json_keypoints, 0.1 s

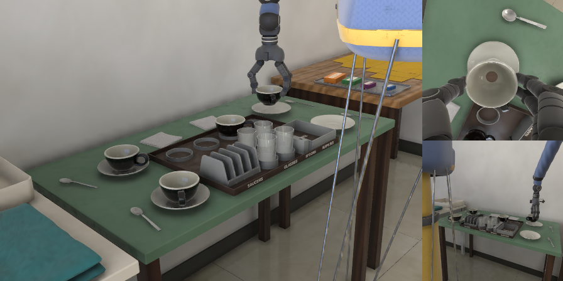R 445 -848 98, 0 0 -100, -99 15 0, 92, tips 0 -61 177, 15 53 178, -15 55 178. Base. Camera 144 954 618, 27 -89 -37, -96 -27 -5
{"arm": {"points": [445.3, -847.7, 218.2, 500.6, -855.8, 98.1, 389.4, -839.4, 98.3], "thumb": [0.0, -61.2, 176.9], "index": [15.2, 52.8, 178.2], "middle": [-15.2, 54.7, 178.0]}, "base": [0.0, 0.0, 0.000]}

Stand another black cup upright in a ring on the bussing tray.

{"arm": {"points": [455.2, -795.8, 234.6, 503.5, -798.1, 114.5, 406.2, -793.1, 114.8], "thumb": [0.0, -49.0, 176.9], "index": [15.2, 41.9, 177.4], "middle": [-15.2, 42.2, 177.2]}}
